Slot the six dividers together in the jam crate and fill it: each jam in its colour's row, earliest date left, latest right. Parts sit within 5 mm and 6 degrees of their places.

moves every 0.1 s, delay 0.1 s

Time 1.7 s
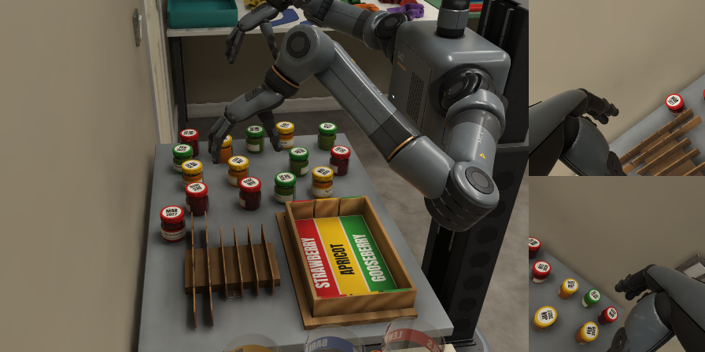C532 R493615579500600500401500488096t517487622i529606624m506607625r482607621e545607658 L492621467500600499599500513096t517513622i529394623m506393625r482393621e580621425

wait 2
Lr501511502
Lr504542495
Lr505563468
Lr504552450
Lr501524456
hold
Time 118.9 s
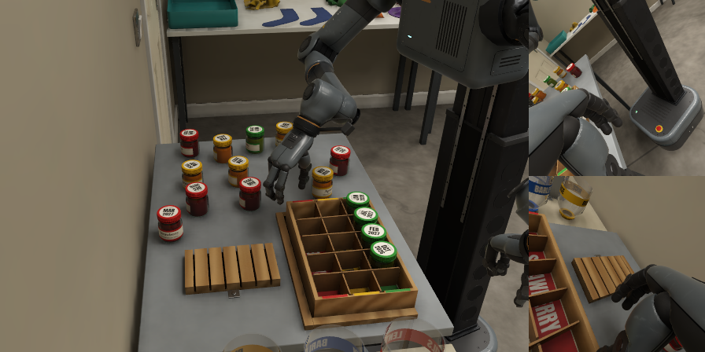C532 R513669504498600500424499434062t516508623i527586625m506586625r487540566e538623611 L611667423500600499512500401060t516492624i527415625m506415625r487460567e658552428

R475501545500504500500
R477501546500505500500
R479500547500505500500e506479537
R482500548500504500500
R483500549500504500500
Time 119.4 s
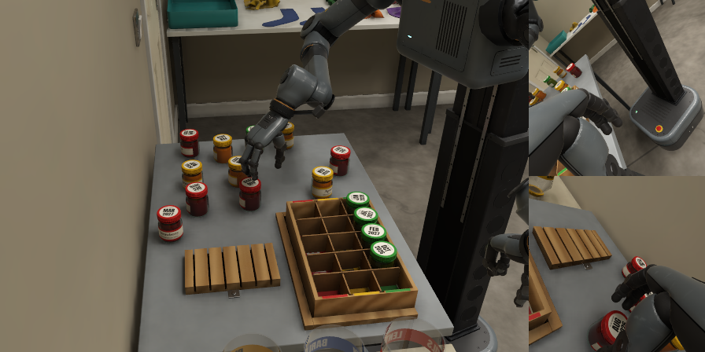C532 R499669529498600500419498441062t516508623i527586625m506586625r487540566e542615632 L611667423500600499512499401060t516492624i527415625m506415625r487460567e658552428

R486501550501505500500
R488501550501505500500
R490501550500505500500
R492501551500505500500e515465527
R495501552500505500500
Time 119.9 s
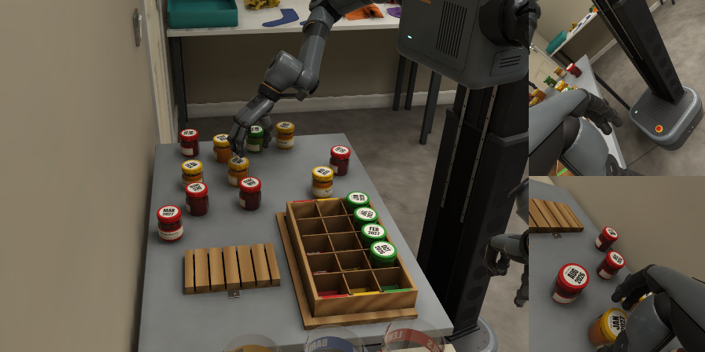C532 R492669554498600500415499447062t516508623i527586625m506586625r487540566e549600650 L611667423500600499512499401060t516492624i527415625m506415625r487460567e658552428

R498501552500505499500
R501501551500505499500
R502502551500505500500
R504505549500505500500
R506508544501505500500
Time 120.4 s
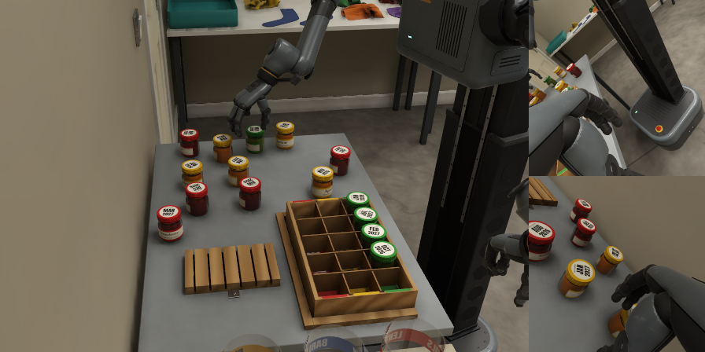C532 R490670582499600500410499455062t516508623i527586625m506586625r487540566e559579661 L611667423500600499512500401060t516492624i527415625m506415625r487460567e658552428

R506508534501504500500
R505507523500503500500
R503504511
R501502504
hold
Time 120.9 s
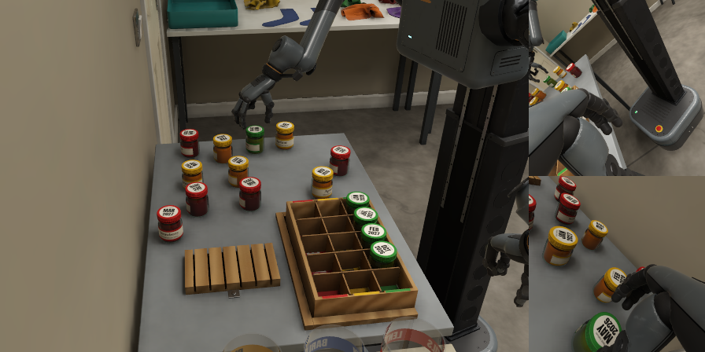C532 R493673601499600500408499462062t516508623i527586625m506586625r487540566e566574665 L611667423500600499512499401060t516492624i527415625m506415625r487460567e658552428

hold
R498494505
R495487512
R493481518
R492478520
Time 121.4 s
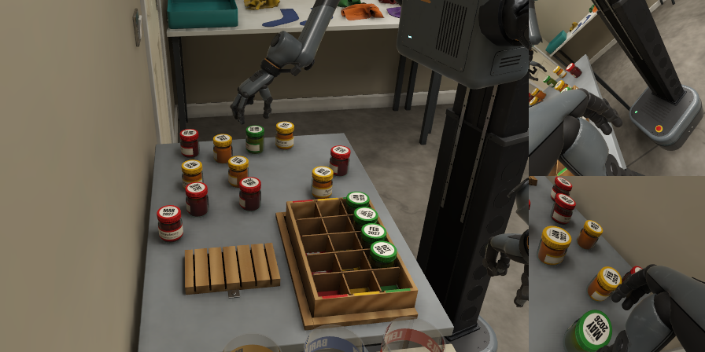C532 R492670605499600500408499462062t516508623i527586625m506586625r487540566e566570665 L611667423500600499512499401060t516492624i527415625m506415625r487460567e658552428

R494481516
R496487511
R497493506
hold
hold
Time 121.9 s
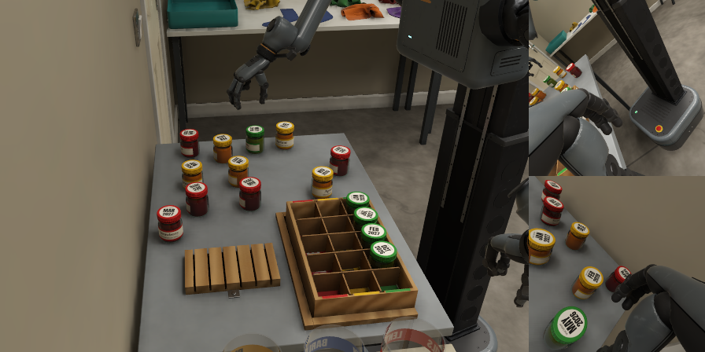C532 R489662612499600500408499462062t516508623i527586625m506586625r487540566e567559664 L611667423500600499512499401060t516492624i527415625m506415625r487460567e658552428

hold
R502506495
R505513490
R506519485
R508524481
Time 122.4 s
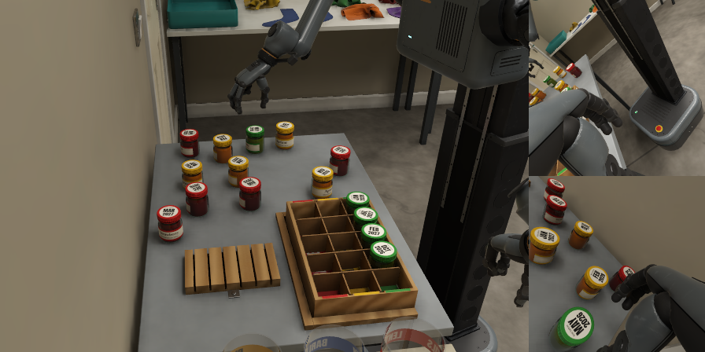C532 R490666609499600500408499462062t516508623i527586625m506586625r487540566e567562664 L611667423500600499512499401060t516492624i527415625m506415625r487460567e658552428

R506525484
R504524490
R502521495
R501516498t500503500i500498500m500497500
R500510500t500509500i499493500m500492500
